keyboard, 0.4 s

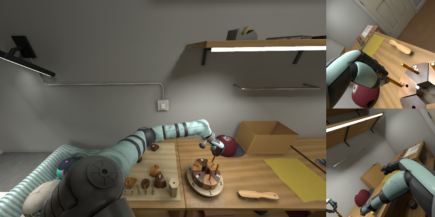R 420 464 -69, -25 2 97, 97 -6 25, 81, tips 13 -10 103, 18 89 104, 3 90 105. L 289 524 413, 4 100 1, -99 4 16, 1, tips 13 -32 104, 18 -45 106, 4 -45 105. Base. Head 46 28. Camera 1539, -1 48 88, 100 1 0

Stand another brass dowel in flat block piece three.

L> a1 f10 k4 l2 x1
